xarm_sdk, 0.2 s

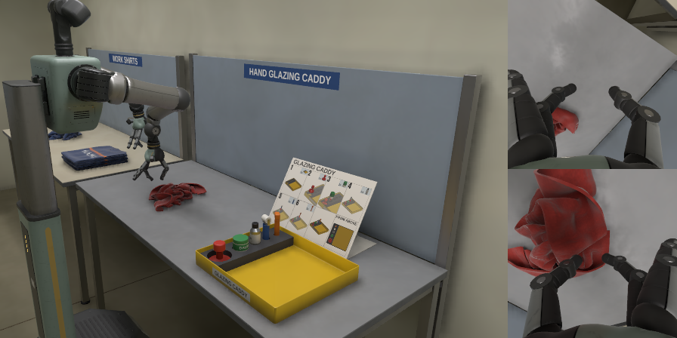R 425 56 110, 2 -1 -100, -87 50 -2, 29, tips 0 -25 144, 23 100 132, 0 22 146, -23 100 131. L 537 394 200, 17 -1 -99, 93 33 16, 50, tips 0 35 145, 23 -101 131, 0 -33 147, -23 -101 131. Base. Camera -455 -1751 772, 61 74 -30, 77 -63 1
right.set_servo_cartesian([424.9, 56.1, 110.5, -178.8, 0.0, -119.7])
right.set_gripper_position(199)
right.move_thumb(0.0, -24.9, 144.4)
right.move_index(23.0, 99.7, 131.8)
right.move_middle(0.0, 22.3, 146.0)
right.move_ring(-23.0, 100.2, 131.4)
left.set_servo_cartesian([536.6, 394.4, 199.9, 171.0, 3.6, 108.8])
left.set_gripper_position(337)
left.move_thumb(0.0, 35.1, 144.9)
left.move_index(23.0, -100.6, 131.0)
left.move_middle(0.0, -32.6, 146.9)
left.move_ring(-23.0, -100.6, 131.0)
base.move(0.0, 0.0, 0.0)

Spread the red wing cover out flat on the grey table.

right.set_servo_cartesian([417.8, 72.4, 84.6, -179.8, 0.0, -121.7])
right.set_gripper_position(223)
right.move_thumb(0.0, -26.3, 144.9)
right.move_index(23.0, 104.1, 128.5)
right.move_middle(0.0, 24.8, 146.5)
right.move_ring(-23.0, 103.7, 128.9)
left.set_servo_cartesian([538.5, 403.9, 200.5, 170.7, 3.4, 109.3])
left.move_thumb(0.0, 34.6, 144.8)
left.move_index(23.0, -103.5, 128.1)
left.move_middle(0.0, -33.0, 147.0)
left.move_ring(-23.0, -103.5, 128.1)
base.move(0.1, -0.1, 0.0)
